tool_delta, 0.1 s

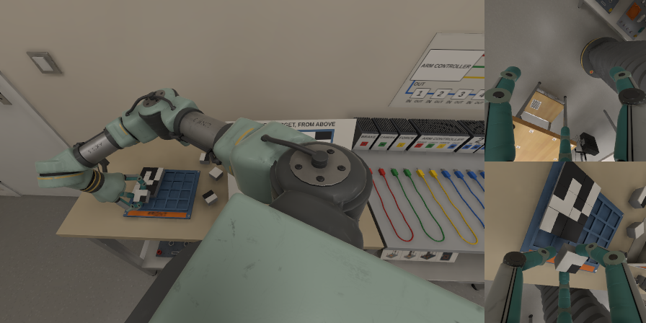R -349 590 344, 28 92 28, 96 -25 -13, 39, tips 0 -25 145, 25 12 146, -27 13 146. L -471 263 -257, 0 100 0, 48 0 88, 142, tips 0 82 147, 71 -41 147, -71 -41 147. Base. Head -62 50. Camera 670, 0 77 64, 100 0 0

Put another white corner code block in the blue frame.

R497497516501500500485t500500500i494499499m506499498 L500500500500500500500 B500500500
